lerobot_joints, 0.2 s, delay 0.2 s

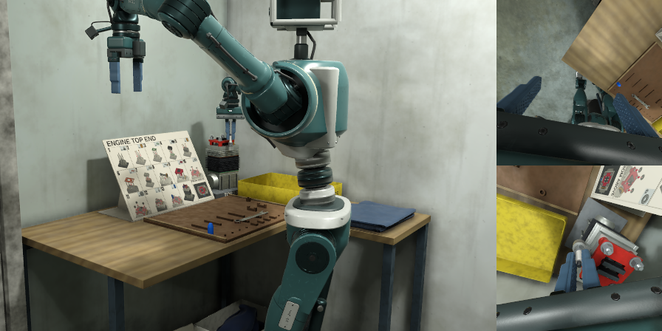R joints 48 84 -41 78 -95 96 -106, 384 -598 1065, -1 0 -100, 99 14 -1, 10. L joints 141 43 -118 94 126 -97 45, 429 231 1283, 0 0 -100, 0 -100 0, 110. Torso joints 486. Base. Camera -165 1453 1330, 22 -96 -18, -97 -23 2
{"right_j1.pos": 48.0, "right_j2.pos": 84.3, "right_j3.pos": -41.2, "right_j4.pos": 78.1, "right_j5.pos": -95.1, "right_j6.pos": 96.4, "right_j7.pos": -106.3, "right_grip.pos": 9, "left_j1.pos": 141.3, "left_j2.pos": 42.8, "left_j3.pos": -118.4, "left_j4.pos": 94.4, "left_j5.pos": 126.1, "left_j6.pos": -97.1, "left_j7.pos": 44.6, "left_grip.pos": 100, "t1.pos": 485.9, "forward.pos": 0.0, "left.pos": 0.0, "turn_left.pos": 0.0}

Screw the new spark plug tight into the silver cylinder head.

{"right_j1.pos": 47.3, "right_j2.pos": 84.1, "right_j3.pos": -40.2, "right_j4.pos": 78.3, "right_j5.pos": -95.7, "right_j6.pos": 96.8, "right_j7.pos": -56.9, "right_grip.pos": 0, "left_j1.pos": 141.3, "left_j2.pos": 42.8, "left_j3.pos": -118.4, "left_j4.pos": 94.4, "left_j5.pos": 126.1, "left_j6.pos": -97.1, "left_j7.pos": 44.6, "left_grip.pos": 100, "t1.pos": 485.9, "forward.pos": 0.1, "left.pos": -0.1, "turn_left.pos": 0.0}
